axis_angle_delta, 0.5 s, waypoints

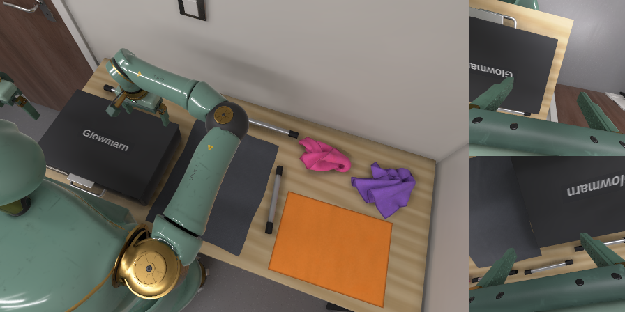R 439 22 1036, 0 0 -100, 0 100 0, 110. L 312 371 1058, 0 0 -100, 0 100 0, 110. Base. Camera 60 -382 1838, 39 13 -91, 35 -94 2

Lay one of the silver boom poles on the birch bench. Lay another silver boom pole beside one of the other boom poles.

right position: 0.1 -0.3 0.0; rotation: 1.00 -0.01 -0.02 0.3
left position: 0.0 -0.4 0.1; rotation: 1.00 -0.03 0.00 0.3
base: 0.0 -11.3 0.0
